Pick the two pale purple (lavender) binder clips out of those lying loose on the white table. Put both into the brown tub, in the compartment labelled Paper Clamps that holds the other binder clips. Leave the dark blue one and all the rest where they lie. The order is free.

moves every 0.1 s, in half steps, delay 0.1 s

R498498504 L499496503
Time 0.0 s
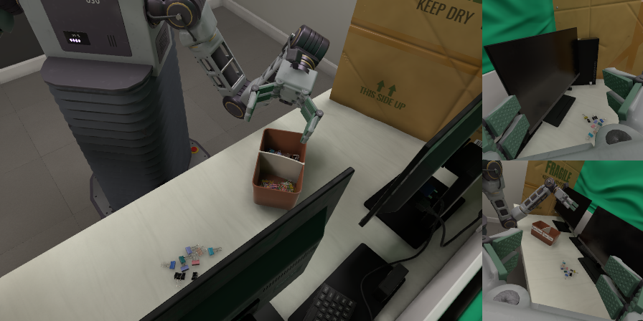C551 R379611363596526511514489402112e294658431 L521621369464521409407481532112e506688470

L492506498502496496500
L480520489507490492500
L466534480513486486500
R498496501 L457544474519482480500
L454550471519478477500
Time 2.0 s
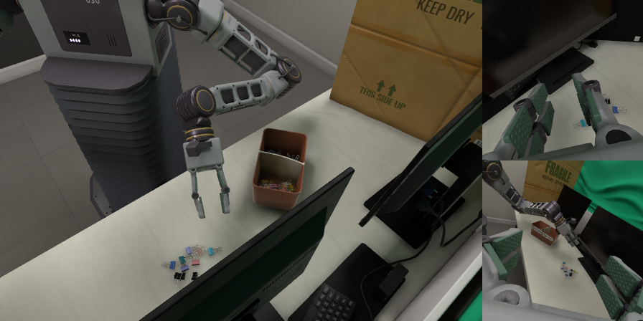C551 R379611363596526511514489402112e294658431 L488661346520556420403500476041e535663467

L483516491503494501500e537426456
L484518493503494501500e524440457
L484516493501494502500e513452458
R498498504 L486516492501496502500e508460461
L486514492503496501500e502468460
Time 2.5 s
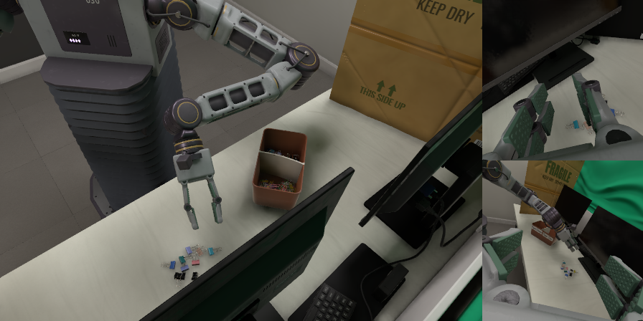C551 R379611363596526511514489402112e294658431 L484667343524557422405500470041e544645456

L486516492503494501500e498476460
L486516492503494501500e494482462
L484516493501494502500e493484463
L483518491501494502500e490488462
L484520488503494501500e486492460
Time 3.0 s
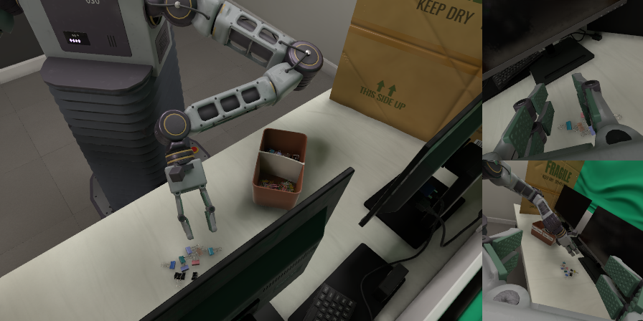C551 R379611363596526511514489402112e294658431 L480672340528559424406500465041e544638447

L484522488504492502500e483496459
L481522488504492502500e480506461
L481524488505494501500e479508464
L480530486514504504500e481508471
L478538482524512509500e485508478
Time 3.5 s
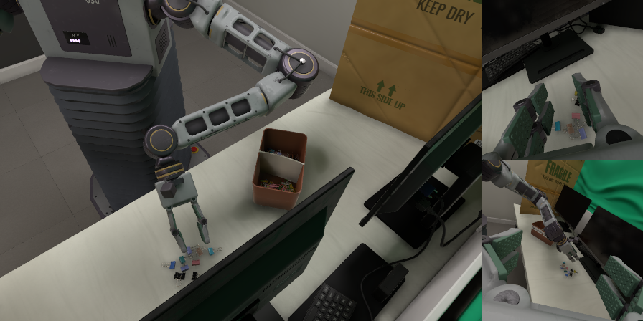C551 R379611363596526511514489402112e294658431 L475679336532562429408501460041e540637437

L477544481530516513500
L479544480529516511500
L484534484524514509500
L487524489516510507500
L494510497509506504500
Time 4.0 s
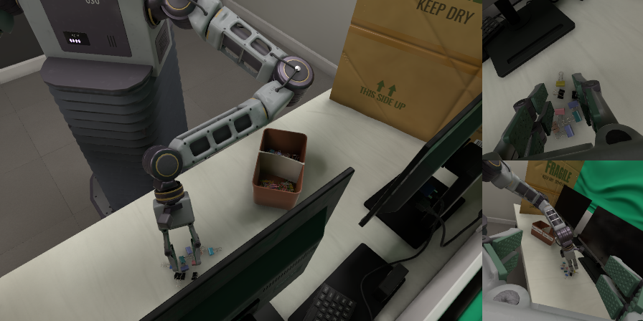C551 R379611363596526511514489402112e294658431 L470690330517580443404500472041e536639432

hold
hold
hold
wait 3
L498494504
hold
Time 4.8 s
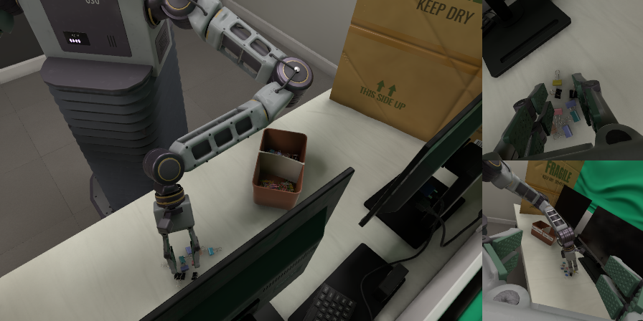C551 R379611363596526511514489402112e294658431 L469691330515582445403500474041e535640431

hold
hold
L499510494500500500483
L499524489
L499528489
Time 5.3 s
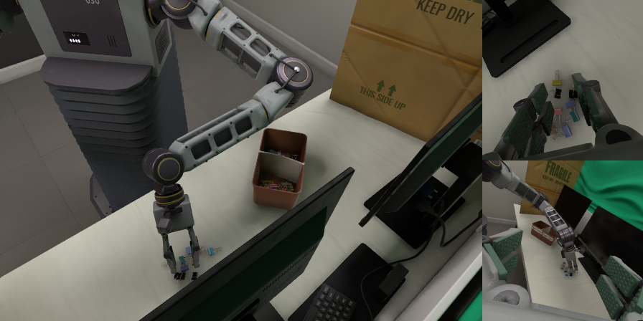C551 R379611363596526511514489402112e294658431 L469692329515582445403500474037e535640431

L499522494497500499500
L497516499
L498512504
L499508503
L501506502
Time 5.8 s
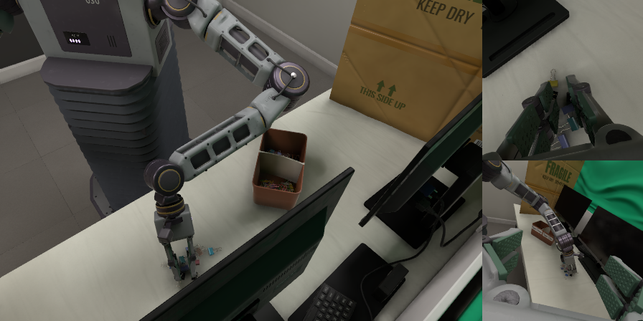C551 R379611363596526511514489402112e294658431 L469699328515582444403500474024e534643430

L501504502
L499504503500498500500
L499500503500488500500
L501498502500478500500
L501496502500482500500
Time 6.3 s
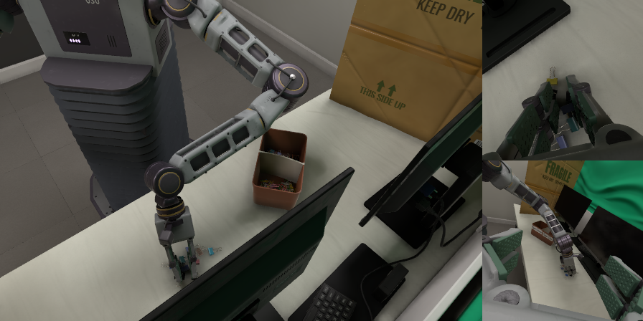C551 R379611363596526511514489402112e294658431 L469701328517582445404500470024e533644430

hold
hold
hold
L498496501500500500492
hold
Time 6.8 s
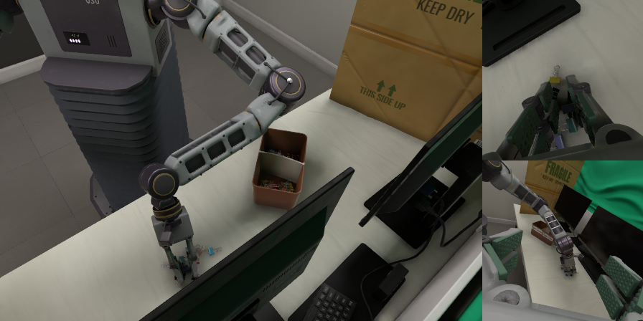C551 R379611363596526511514489402112e294658431 L469701328521582447407500463024e531645428

hold
hold
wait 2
L498492504492500498500
L498488504484502493500
L499484503479502491500
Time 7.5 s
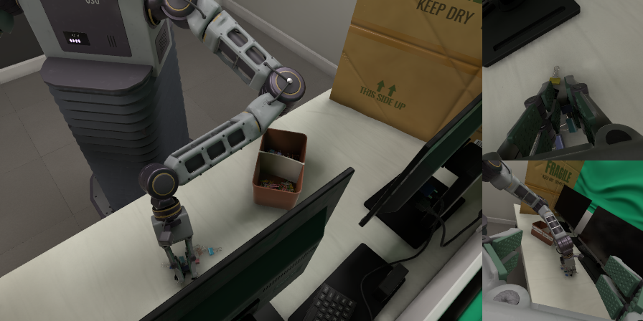C551 R379611363596526511514489402112e294658431 L469700328522581445407500463019e531645429

L500482500478500490500
L501482495482500492500
L504484491488500495500
L506482487
L507478484500500500500
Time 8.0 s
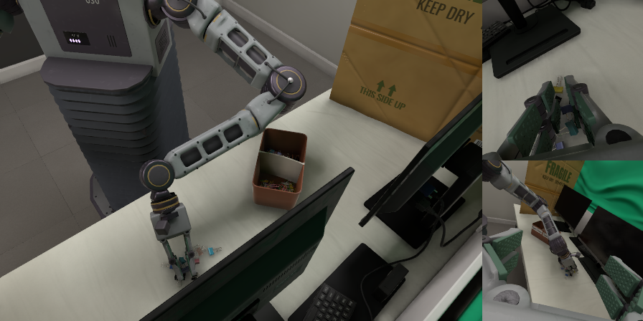C551 R379611363596526511514489402112e294658431 L470697327527569433407500463019e532646430

L505468485506500503500
L505460488510500506500
L504470495
L500488500503500501500
hold
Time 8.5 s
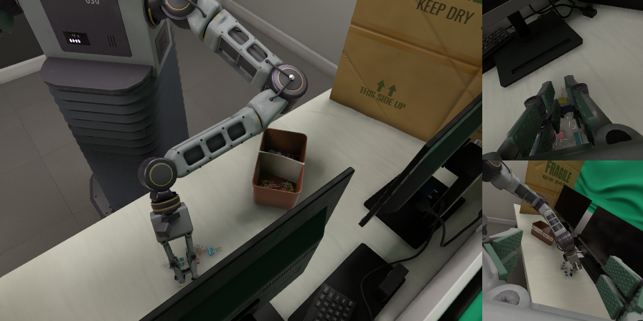C551 R379611363596526511514489402112e294658431 L471690323525573436407500464019e532643429

hold
L512488521503504501500
L528478541505508501500e537462532
L542468561505512501500
L548464572508516502500
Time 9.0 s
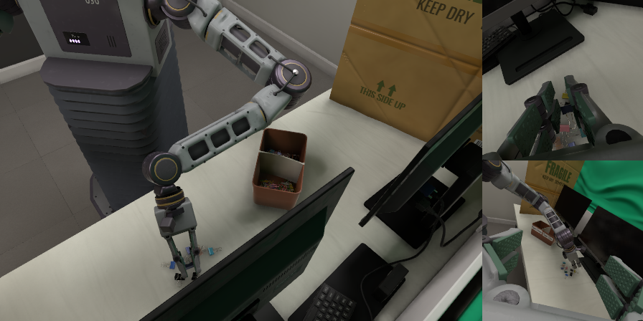C551 R379611363596526511514489402112e294658431 L474688327523574437406500466019e536640432

L550464575510516501500
L550464571510516501500
L545466566510514501500
L544468565508514502500
L544468565508514502500
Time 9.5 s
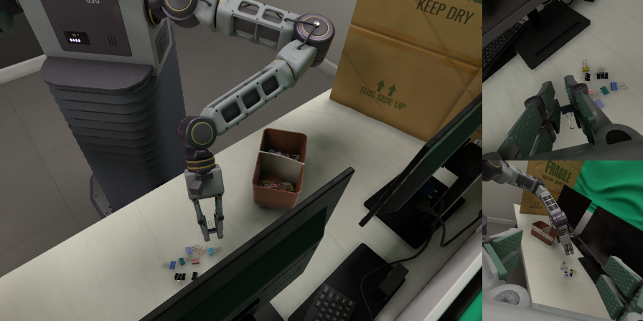C551 R379611363596526511514489402112e294658431 L487680345513579440402501480019e550618452

L546468568508514502500e513420583
L547470570510514501500e504432588
L555472579510516501500e499436607
L560480588508516502500e490452619
L559484586507514500500e484460617
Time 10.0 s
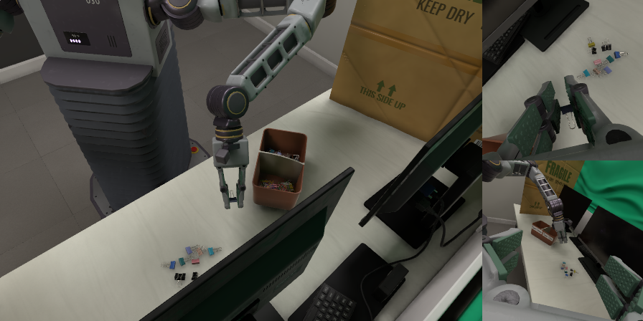C551 R379612363596526511514489402112e294658431 L500673363504583444400501493019e552597476

L559494586509512499500e476458606
L559496586509512499500e465452596
L559498586507512500500e458450591
L560498588506512499500e452458585
L561498590508512498500e450466582
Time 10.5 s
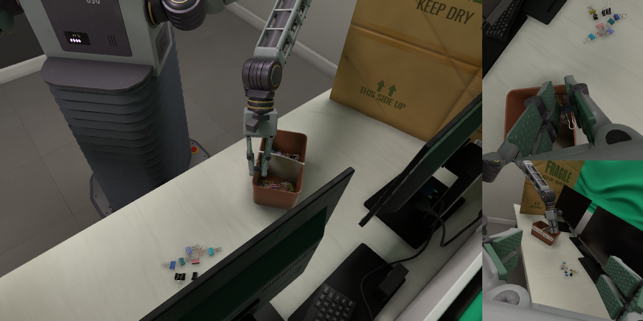C551 R379611363596526511514489402112e294658431 L516671385497586449400500505019e544585506

L559498591509512499500e449478575
L560498588509514499500e451492572
L555498579506512499500e457504562
L545498566506510499500e467508547
L530498548506506499500
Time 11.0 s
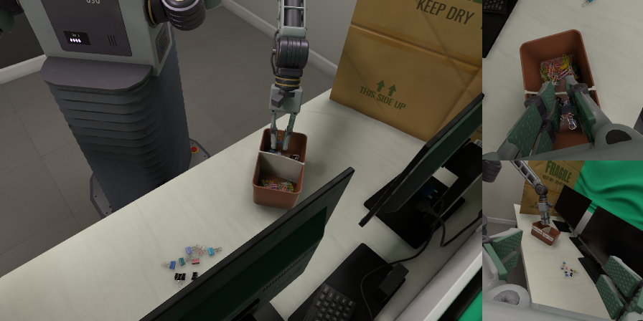C551 R379611363596526511514489402112e294658431 L532671408492589455401500517019e530580527

L514498524
hold
hold
hold
L502516499500502500500
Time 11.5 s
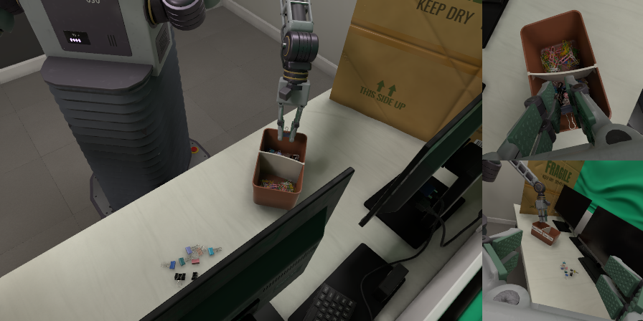C551 R379611363596526511514489402112e294658431 L536672414492590457402500520019e527581531

L503536498498504501500
L505546497
L505544497499502498500
L502548499
L501552502500502500500e525514474
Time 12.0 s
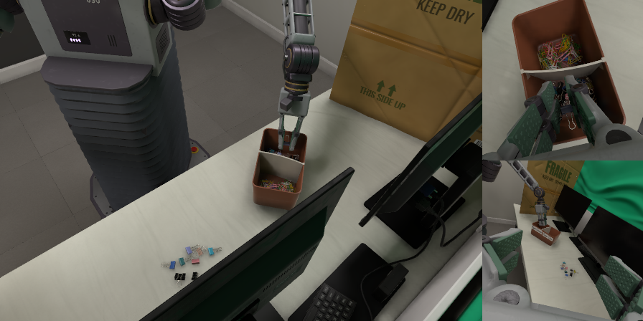C551 R379611363596526511514489402112e294658431 L537681413490590457402500522019e531582527

L499550503e523516475
L499542503e519510477
L499522503
hold
hold
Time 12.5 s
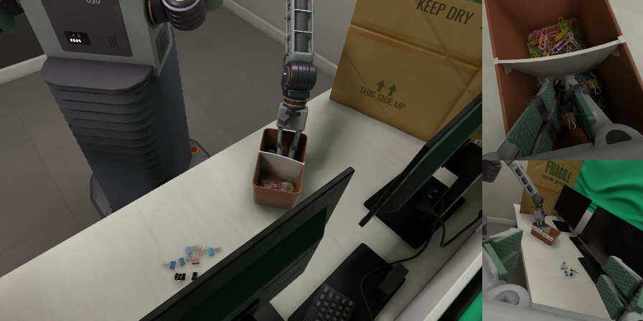C551 R379611363596526511514489402112e294658431 L537693412489590457403499523019e536585522

L499496503
hold
L499498503500500500510
L498496501500500500506
L498496501
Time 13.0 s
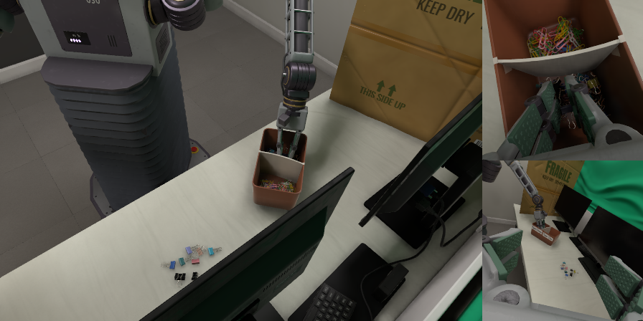C551 R379611363596526511514489402112e294658431 L537693413490590457403500523021e536585521

hold
L499484503
L499458503
L499428503
L498408501499498498500e469492538
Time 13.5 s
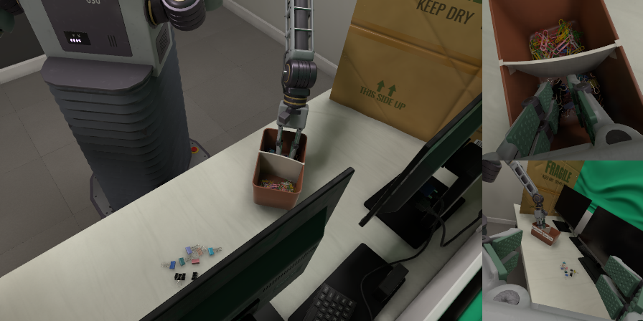C551 R379611363596526511514489402112e294658431 L537690412490590457403500523025e534584523

L484410488499504498509
L464430465498512501500
L442458443497518502500
L429482428495522503500
L424494424493524504500e554530430
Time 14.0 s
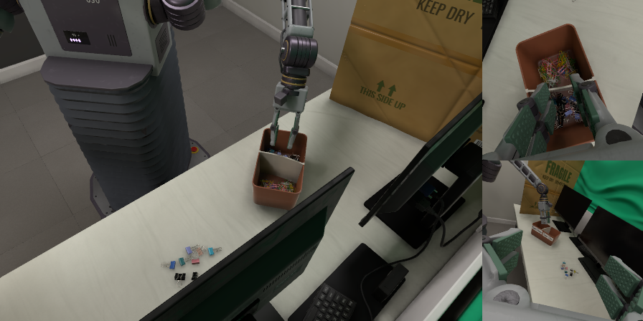C551 R379611363596526511514489402112e294658431 L531671406487589457404500529034e532583526

L424498424493524504500
L425498425493524504500
L423498426495526503500
L422500425494526501500
L425504425492524502500
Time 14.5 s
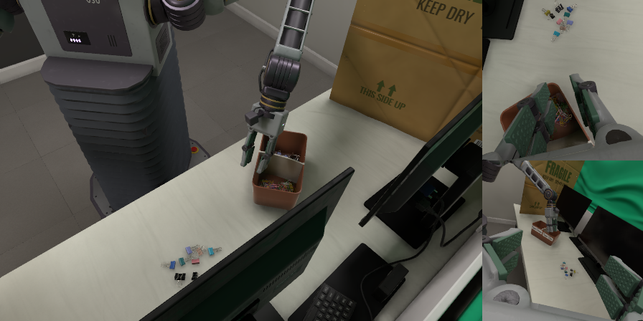C551 R379611363596526511514489402112e294658431 L510671385474587457414499550034e546590505

L426514427493524504500
L428524431493526504500
L431534431493526504500
L432542433496526505500
L434546434496526505500
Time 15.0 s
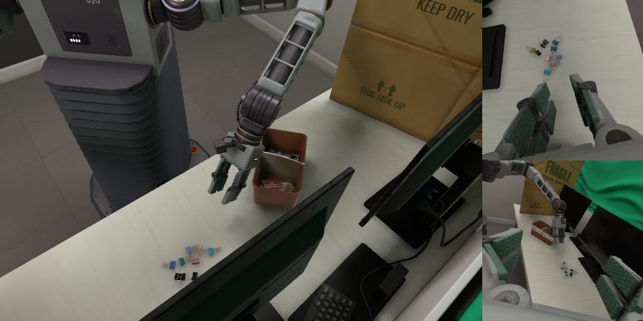C551 R379611363596526511514489402112e294658431 L491676365462583460428500569034e553601478

L434546434496526505500
L435546436493526504500
L437546439493524504500
L447538447495520503500
L461528460497516502500
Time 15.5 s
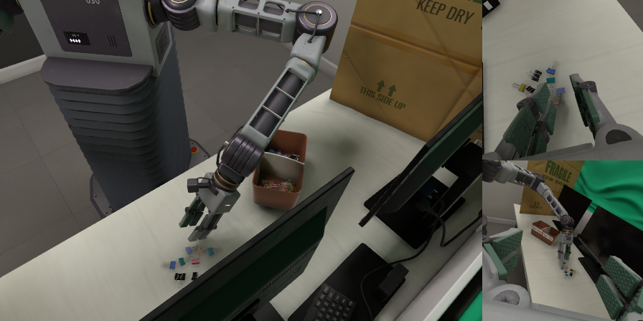C551 R379611363596526511514489402112e294658431 L473689347449580469447499585034e550616452

L477516476498510501500
L491506492
hold
hold
hold
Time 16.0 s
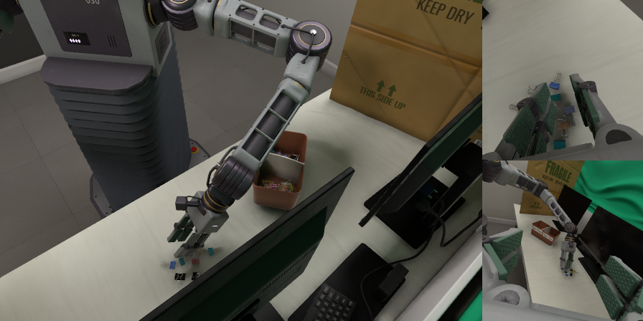C551 R379611363596526511514489402112e294658431 L467694341445579472454500589034e547622444

L498508501498502501489e496498489
L498518501e494500485
L498518501e494510490
L499516503e494510490
L499512503499500498500e495508491
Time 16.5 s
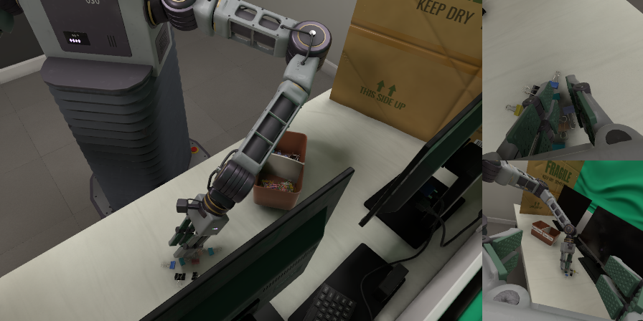C551 R379611363596526511514489402112e294658431 L467697341445578472455500589023e546622443

L498506501
L497502502
L498502504
L499500503
hold
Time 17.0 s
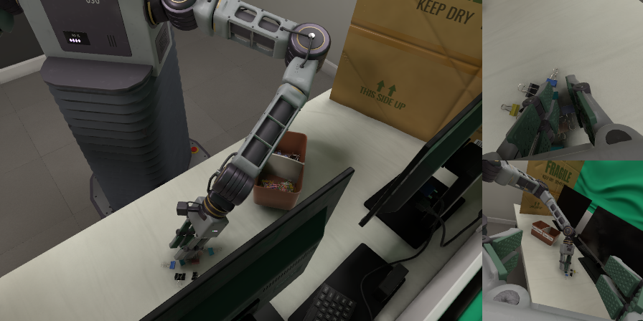C551 R379611363596526511514489402112e294658431 L467700341445579472455501589023e546623442

hold
L497498502500500500492
hold
hold
L499496503
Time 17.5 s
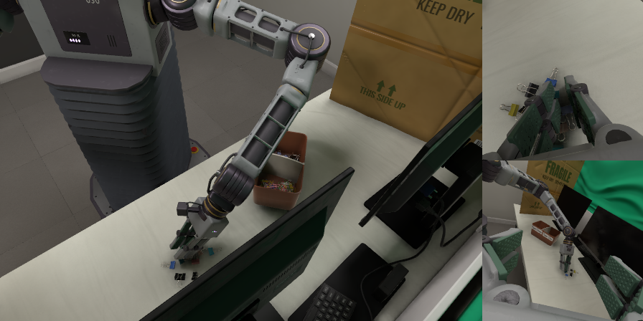C551 R379611363596526511514489402112e294658431 L467700341445579472455501589019e546623442

hold
hold
hold
L498484501
L500472504
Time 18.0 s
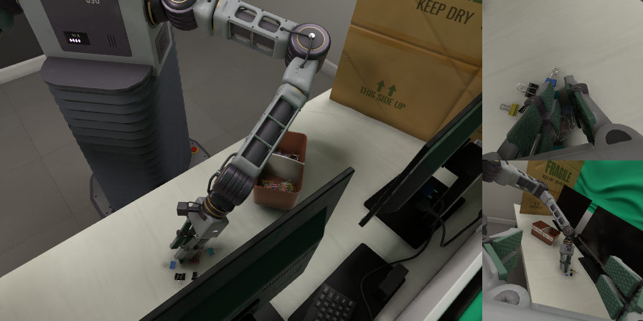C551 R379611363596526511514489402112e294658431 L467700341445579472455501589019e546623442

L513464518502494499500
L528462532503486498500
L542454550502480496500
L552446562504476495500
L558442568504472495500
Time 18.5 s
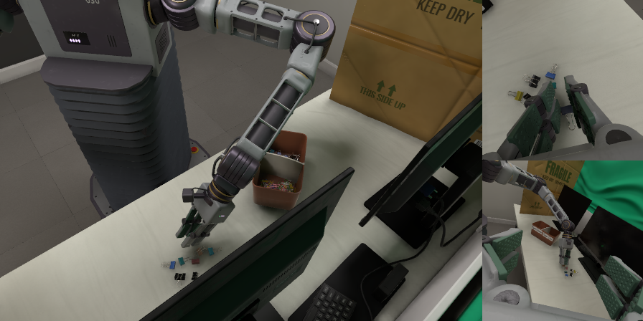C551 R379611363596526511514489402112e294658431 L473692347449580468447500585019e550617451

L559442570504472495500
L559442570507472496500
L559442570507472496500e501456594
L561448571506470494500e494460598
L563458574506470494500
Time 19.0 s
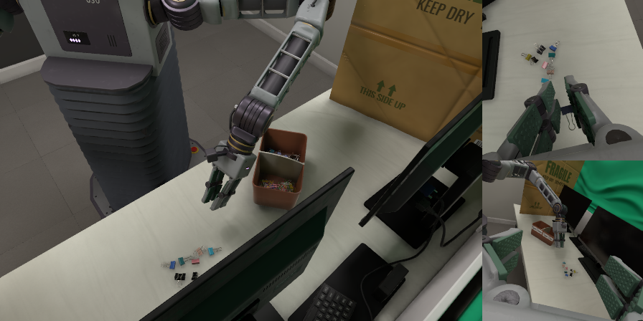C551 R379611363596526511514489402112e294658431 L489677365463584460427500568019e553602477

L566472580507474496500
L569480580506476499500
L570490582506478499500
L572496581505478497500e460470587
L572498581505478497500e455476583
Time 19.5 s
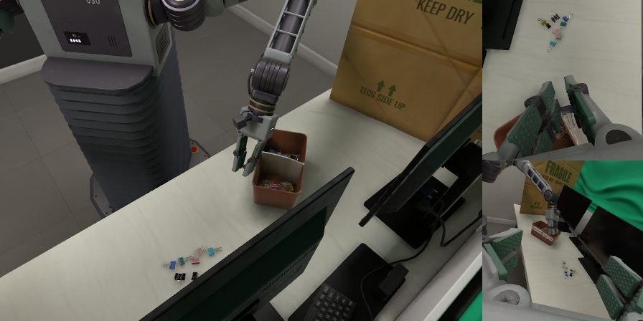C551 R379611363596526511514489402112e294658431 L507671386476587456412499548019e546590505

L570498582505478497500e451478579
L570500582508478498500
L568498579506478499500
L559498567505482497500
L543496551503486498500
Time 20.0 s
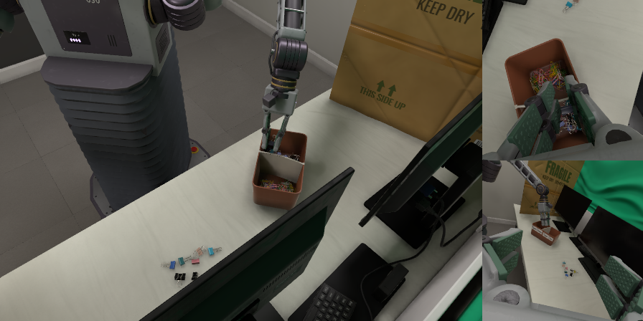C551 R379611363596526511514489402112e294658431 L527671407486589457404499529019e532584527

L523498528
L506498510502498499500
hold
hold
L499514503
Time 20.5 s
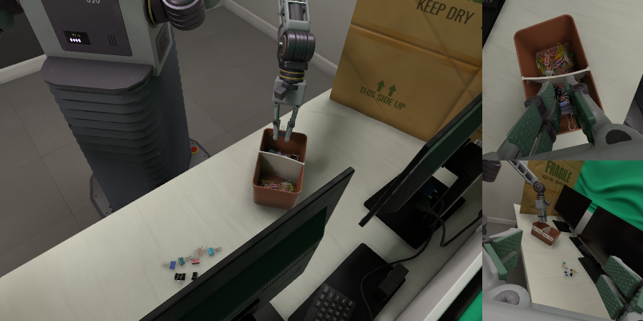C551 R379611363596526511514489402112e294658431 L533671414490590458403500523019e527582532

L498534504e515508489
L498544504
L499544503499500498500
L499550503
L497554502
